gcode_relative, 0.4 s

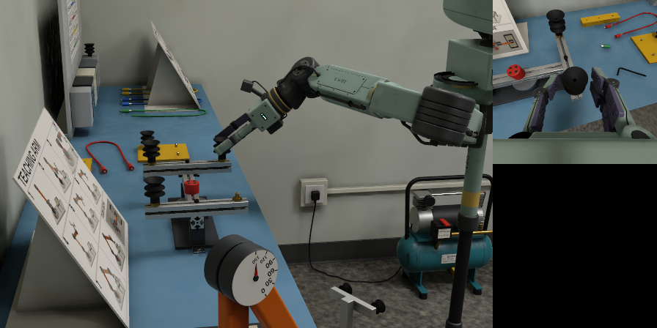R 755 -74 987, 74 -20 -64, -26 -97 0, 55. Base. Camera 956 1459 1452, -15 -94 -32, -99 16 1

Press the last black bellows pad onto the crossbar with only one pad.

G91 G1 X0.4 Y-1.5 Z25.8
